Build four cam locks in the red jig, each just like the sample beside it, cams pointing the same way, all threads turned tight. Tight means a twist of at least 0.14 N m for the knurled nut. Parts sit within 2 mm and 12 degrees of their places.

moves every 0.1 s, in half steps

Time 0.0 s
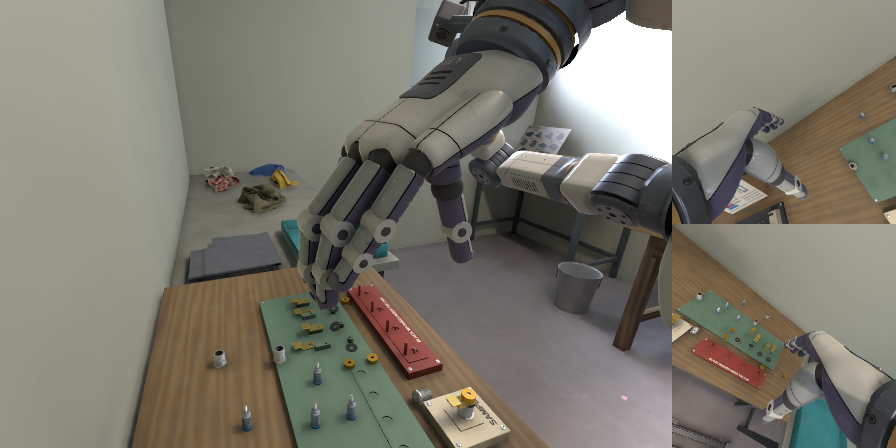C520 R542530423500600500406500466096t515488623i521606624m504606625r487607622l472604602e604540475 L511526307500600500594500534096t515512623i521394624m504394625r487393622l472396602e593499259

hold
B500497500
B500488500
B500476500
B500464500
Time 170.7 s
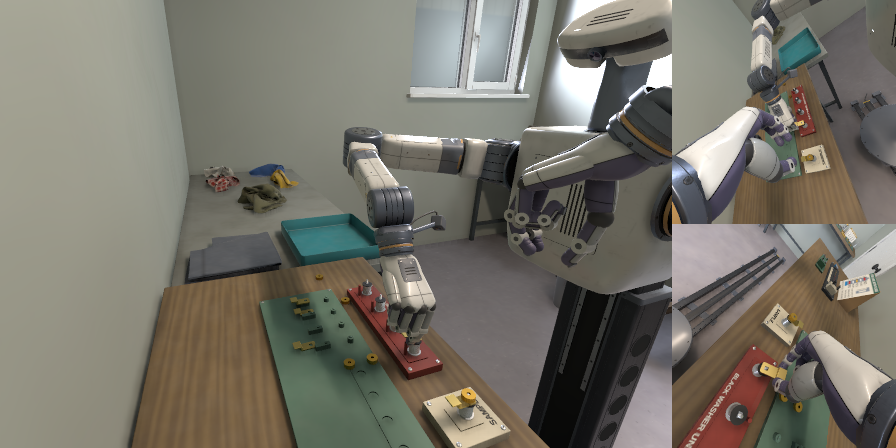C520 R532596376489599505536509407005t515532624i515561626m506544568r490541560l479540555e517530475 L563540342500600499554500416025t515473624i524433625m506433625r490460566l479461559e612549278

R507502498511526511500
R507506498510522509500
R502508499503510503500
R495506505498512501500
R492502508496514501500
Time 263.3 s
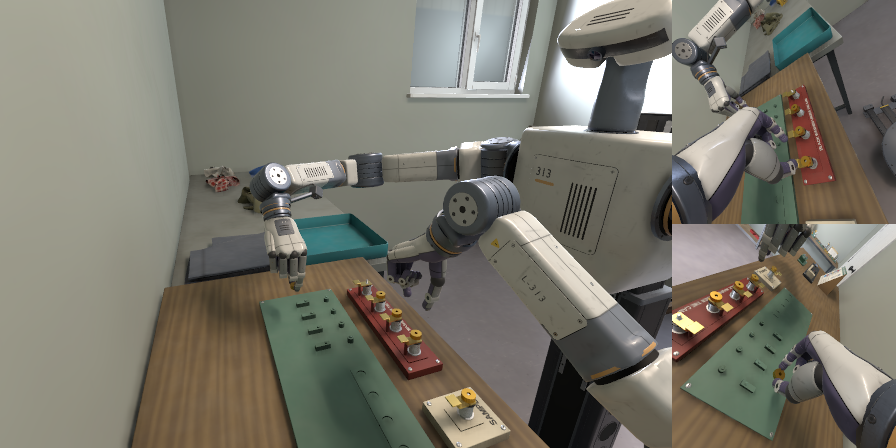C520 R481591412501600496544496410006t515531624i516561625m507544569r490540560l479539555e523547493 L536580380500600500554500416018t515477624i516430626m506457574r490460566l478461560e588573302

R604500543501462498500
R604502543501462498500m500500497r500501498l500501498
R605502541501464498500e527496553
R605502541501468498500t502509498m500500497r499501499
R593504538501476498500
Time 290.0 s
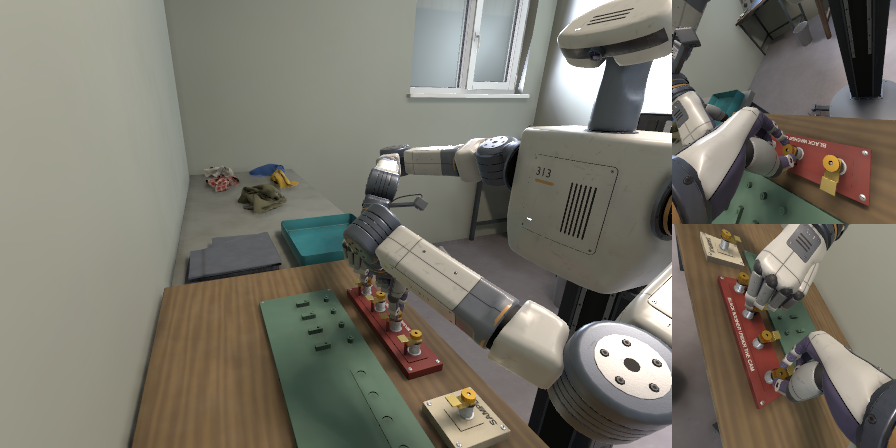C520 R519597428500600500448500415005t515532624i515561626m506544566r490540558l479540553e549548530 L531597395500600500448500415005t516468625i516439626m507456566r490459558l478459553e571567319

Rm500500497r500501498
R500500500500504500500r500501499l500501499 L500500500m500500497r500499498l500499498
hold
Rm500501498r500501499l500501499
Rt502508498m500501499 Lt500492497i501509497m500499499r499499500
R500500500500498500500t501504499i501496499 Lt500496499i500504499m500499500
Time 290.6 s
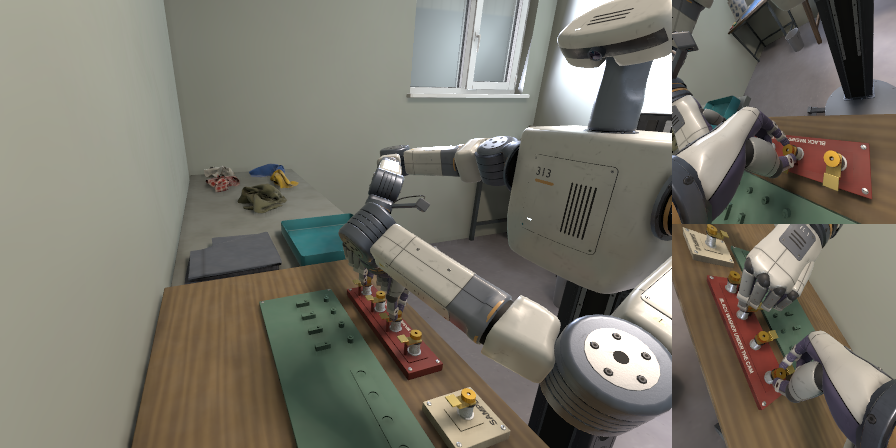C520 R519597428500600500445500417006t515532624i515561626m506545563r490542556l478541551e550548530 L531597395500600500445500416006t516468625i516439626m507455563r490458556l478458551e569566321

R500500500500496500500t500499500i500501500m500499501r500499501l500500501 L500500500500496500500t500501500i500499500m500500501r500500501
R500500500500472500500t500497500i500503500 L500500500500472500500t500502500i500497500r501501500
R500502500500440500500t500496500i499504500 L500500500499440502500t500504500i500496500
R500500500500416500500 L501500498500416500500t500504500i500496500
R499500498500408500500 L501500498500408500500m500500502r500500502l500501501
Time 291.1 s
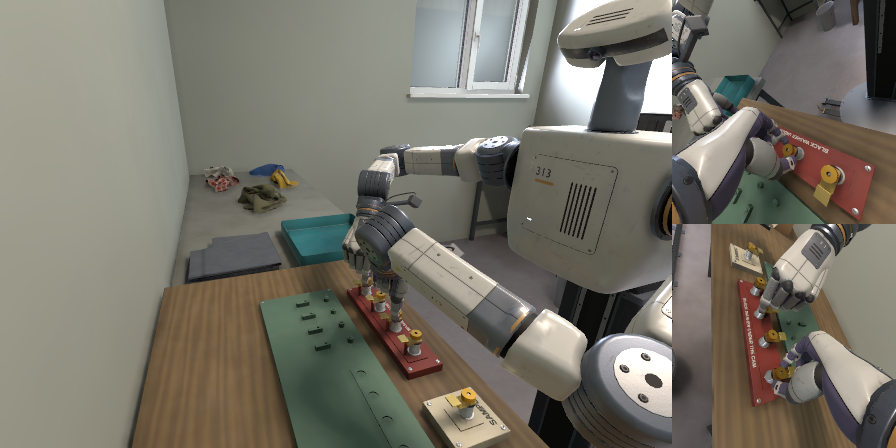C520 R519598428500600500476500403011t515528624i515566626m506544564r490541557l478541552e549547530 L531597395500600499477499403012t515472625i516435626m507455564r491459556l478458551e574569314

R499498498500404500500m500500505r500500502l501498503 L500500500502404501500t500501500m500501505r499501504l501502505
R500500500500398500500m500500504r500499506l500499502 L499502502502400501500m500501507l500501503e541520464
R500500500500390500500m500500508l501497503 L502502501502392501500i499501500m500502505r500501506l501502505e535536485
R501500498500384500500r500500503l501498503 L502500501500386500500m500501504r500500504l500501504
R501500498500380500500m500500505r500500502 L500500500500380500500t500499500m499500502r500500504
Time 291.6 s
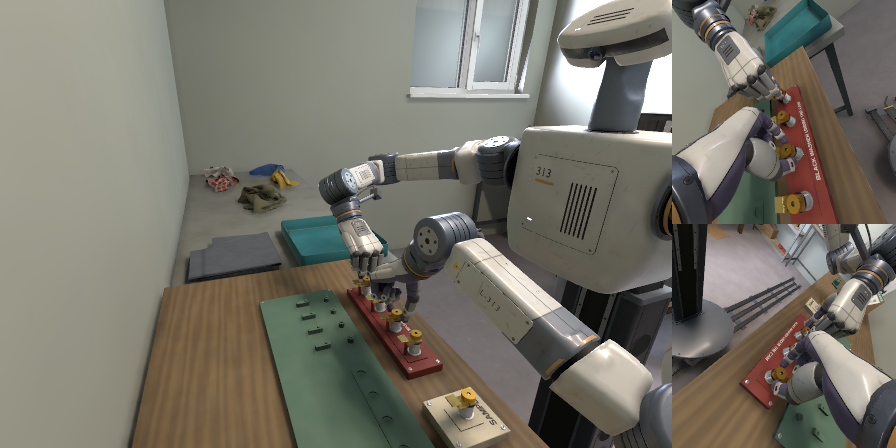C520 R519598428500600500562500421012t515528624i515567626m507543571r490540563l479538556e538553517 L531597395500600499562499421012t515473625i515434626m507458571r490460563l479461557e583575308

R500500500500400500500r500500502 L498498501501400502500m499500502l500500502
R500500500500442500500m500500502l500500501 L498498501501442502500m500499502r500500502
R499500502502480501500r500500502l500500501
L500500500
Rl500501501 L500500500498500499500m500499501
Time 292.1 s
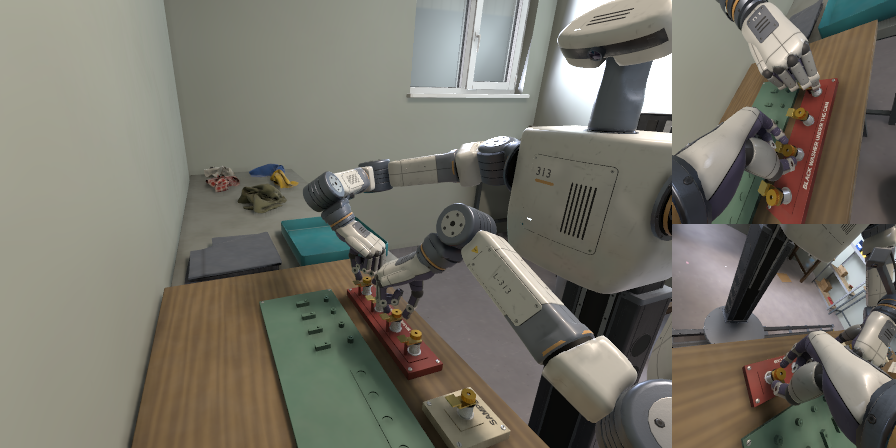C520 R519597428500600500590500457012t515528624i515567626m507543574r491540565l479538558e531555507 L531597395499600500590501457012t516472625i515434626m507457573r490460566l478461559e582578312

hold
Rl500501501
Rt500505500i501493500 Lt500495500i501507500
R500500500500502500500l500500501 L502502501500502500500
R500500500500504500500t500505500i501493500 L502502499500504500500t500495500i501508500
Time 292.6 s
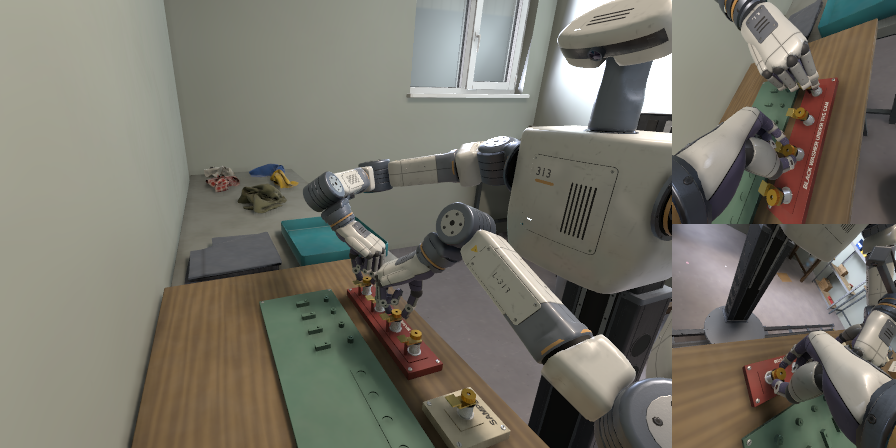C520 R519597428500600500590500457007t515531625i515562626m507543574r491540566l479539559e531555507 L531597395499600500590500457007t516470625i515438626m507456574r490460566l478461559e582578312

R500500500500512500500t500501500i500497499 L501502498500512500500t500498499i501504499
R500500500500524500500t501505499i501493498m500500499r499500499l500500499 L500500500500524500500t500494498i501508497m500500499r500500499
R500502500500558500500t501509497i501489496m500500497r500500497l501500497 L500502500501558498500t500491497i501511496m500500497r500500497l501500497
R500502500500594500500i501490497r500500497 L500502500499592498500
R499500502500612500500t501510497m500500497r500500497l501501497 L501500498500612500500t500491498m500500497r500500497e495474486
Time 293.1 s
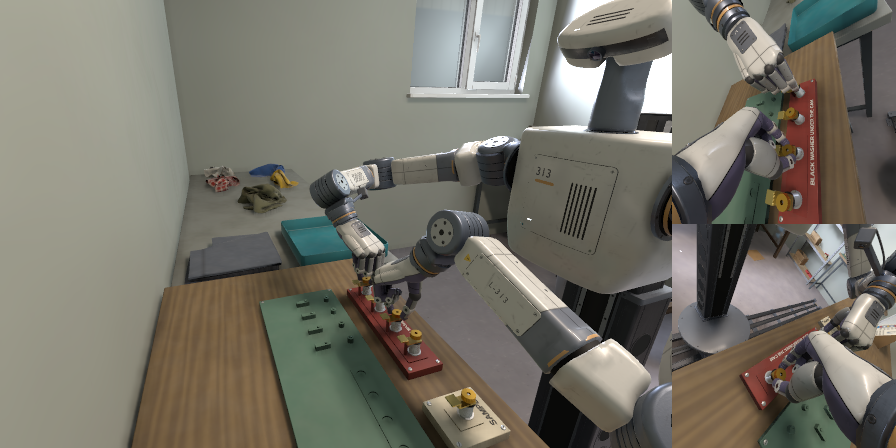C520 R519598428500600501567501426006t514531624i515560626m507543572r490540563l479539557e536554515 L531597394500600499568499426006t516469624i515440626m507456572r490460563l479461557e583575308

R499500502498616499500m500500497r500500497l501501497 L500500500500616500500i502510497m500500497r500500497l501500498
R500500500498608499500i502490497m500500497r500500497 L500500500502608499500m500500497l500500498
R500500500498602501500m500500497r500500497l500500498 L498500499501602498500m500500497r500500497l500500498
R500500500499594502500 L498500499500594500500m500500497r500500497l500500498
R502500501500592500500t502510498i501490497m500500497r500501497l500500498 L500500500500592500500
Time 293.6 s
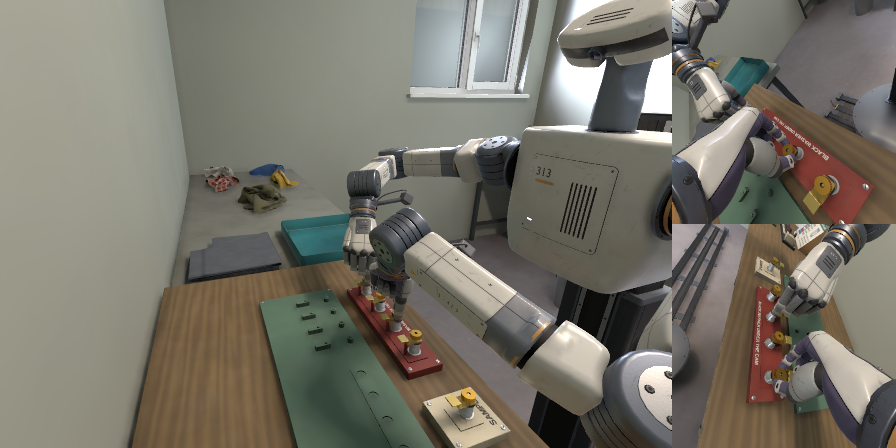C520 R519598428500600501482500402006t514531624i516560626m507543568r491540559l479540554e549549529 L531597395500600499483499402006t516469625i516440626m507456567r490460559l479461554e575570314

R500500500500586500500 L500500500500586500500m500500497r500499498l500499498
R498500499498558499500m500500497l500501498 L500500500500558500500
Lm500500497
R500500500m500501498r499501499 L501500498500504500500m500499498r499499499l500499499
hold
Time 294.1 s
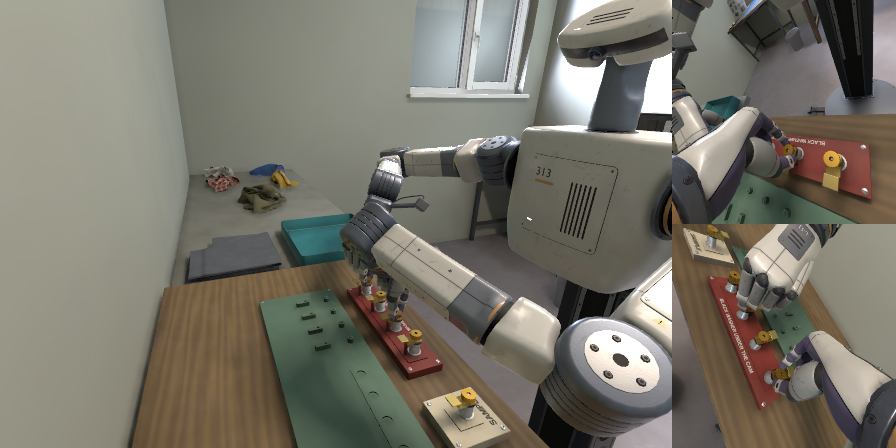C520 R519597428500600500445500417006t514531625i516560626m507544564r490541557l479541551e550549530 L531597395500600500445500417006t516469625i516440626m507455563r490459557l479459552e570567321

Rm500501498r499501499l500501499
Rt502509497l500501500 Lr500499499
Rt501504499i501495499m499500500 L500500500t500496499i500505499
R500500500500498500500t500499500i500501500m500500501l500499500 L500500500500496500500t500501500i500499500r500501500
R500500500500476500500t500498500i500502500 L500500500500474500500t500502500i500498500r500501501
R500502500500442500500t500496500i499504500 L500500500500442500500t500504500i500496500
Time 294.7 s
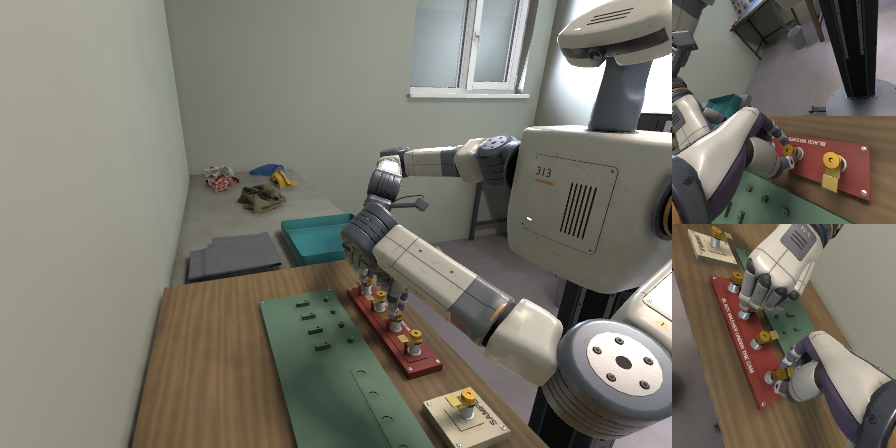C520 R519597428500600500450500414009t514530625i516562626m507545564r490542556l478541551e550549530 L531597395500600500450500413009t516470625i516438626m507455563r490459557l478459551e571567320

R500500500500418500500t500496500i499504500 L500502500500420500500t500504500i500496500
R501500498500408500500 L500500500500408500500t500502500
R501498498499404502500t500499500m500500502r500500502l501500501 L500500500500404500500i500498500m500501503r500500502l500501502
R500500500500400500500r500499504l501499503 L500500500499400502500m500502507l500501503
R500500500500392500500t500501500m500497505l501499506 L500502500501394502500m500502507r500500505e536532481
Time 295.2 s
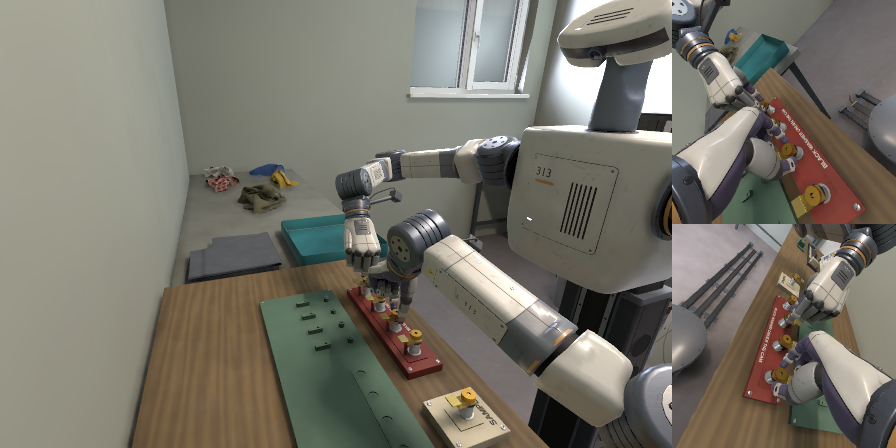C520 R519598428500600501524501403014t514526625i515566626m507545565r490541558l478540552e544551524 L531597394500600498525499403013t516473625i516434626m507456566r490459559l478460553e580572308

R500500500500384500500m499498505r500499506 L500500500502386501500m499500506l501501505e526546505
R501500498500378500500m499500504l500499503 L500500500502380501500t499499500i499500499m499500505
R500500500500394500500m500500503r500500504l501499502 L500498500502396501500m500500502r500500502l501501504
R498498499500438500500m500500502l500500502 L499498502499436502500m500500502r500500502l500500502
R499500502502478501500i500499499m500500502r500500502 Lr500500502l500500502
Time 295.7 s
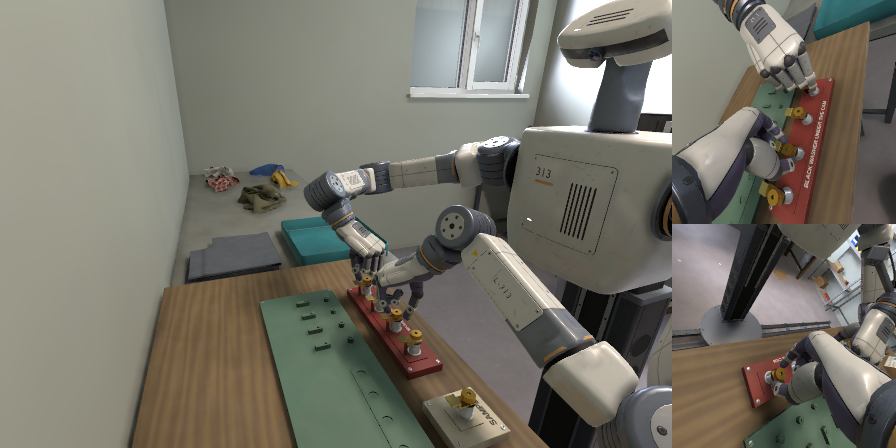C520 R519597428500600499590500456012t514527625i515567626m507542571r490540565l479539558e531557507 L531597394499600500590501456012t515472625i515434625m506457573r490459564l479461559e583580312

Rm500500502l500500501 L500500500498496499500r500500502
Rm500500502 L500500500
Rt500504500i500496500m500501503l501500501 Lt500496500i500503500
Rt501506500 L500500500500502500500t500494500i500504500
R501500498500504500500i501495500 L500500500500504500500i500504500
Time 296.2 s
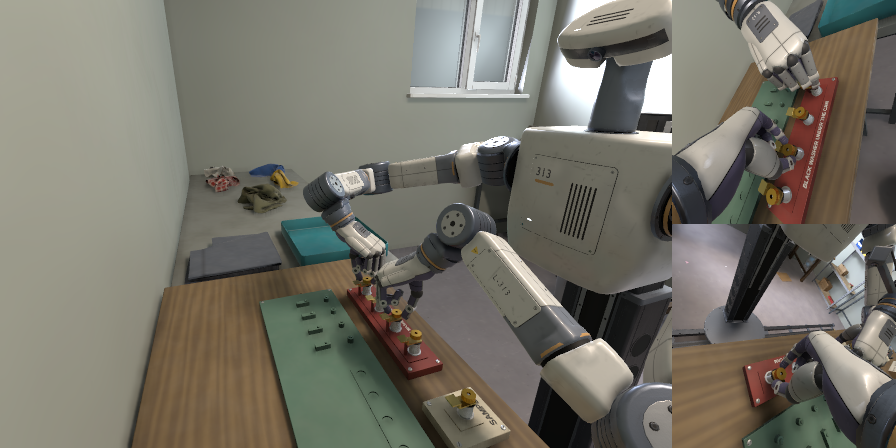C520 R519598428500600500590500457008t515530625i515563625m507543574r490540566l479539560e531557507 L531597394500600500590500457008t515469625i515435625m506457574r490459565l479461560e582580313

R501500498500512500500t500505500i500495500 L500500500500512500500t500494500i500505500
R500500500500522500500t500503499i500497499 L500500500500522500500t500498500i500501500
R500500500500554500500t501508498i501493498m500500497r500500498l500500498 L500502500500554500500t501495498i501505498l500500499
R500502500500590500500t501509497i501492497r500500497 L500502500499590498500t501491497i502509497m500500497r500500497l501500497
R499500502500614500500t501510497i501491497m500500497l501500497e561474585 L498500499501614498500
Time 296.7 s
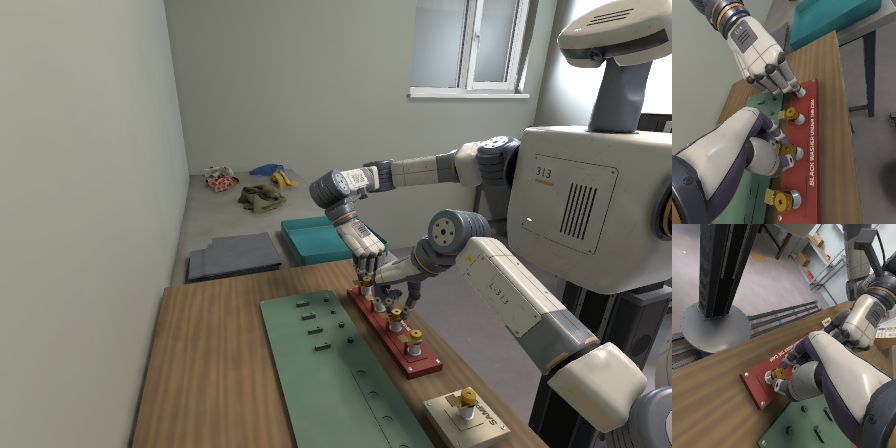C520 R519598427500600501569501427006t515532625i515562625m507544572r490540564l479539558e536556514 L531597394500600499569499428005t516467624i515437625m506456573r490459565l479461559e583577309

R499500502498620499500m500500497r500500497l501501497 L498500499501620498500t499491497i501508498m500500497r500500497e481474503
R499500502498612501500m500500497r500500497 L500498500502612501500m500500497r500500497l501500497
R500500500498602501500m500500497l500500498 L500498500502602501500m500500497
R500500500498594501500m500500497r500500497l500500498 L500500500502594501500
R500500500500592500500 L500500500500592500500t500492498i501509498m500500497r500500497l500500498
